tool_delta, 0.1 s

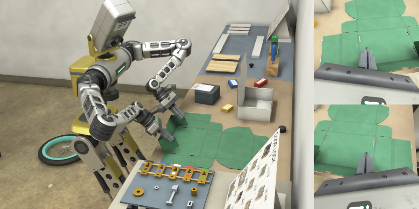R 4 915 1447, 71 70 -6, 3 -12 -99, 2. L 62 915 1642, 63 70 -33, -56 12 -82, 2. Base. Camera 989, -3 46 89, 100 6 0

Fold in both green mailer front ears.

R499507500493499515515 L500493500506500486515 B500500500
